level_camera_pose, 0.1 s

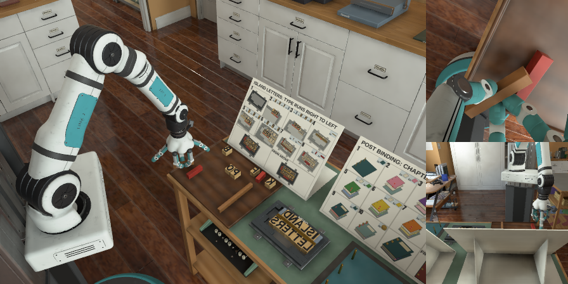R -166 998 961, 0 100 0, 23 0 -97, 12, tips 0 -14 147, 105 -34 136, 8 11 147, -8 11 147, -108 -35 133. Base. Camera 1057, -3 68 73, 100 5 0
R459749490500600500523500403012t500500500i500500500m500500500r500500500l500500500 B500500500

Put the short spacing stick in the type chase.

R464748486501600499527499404000t500504498m499498499r501497499
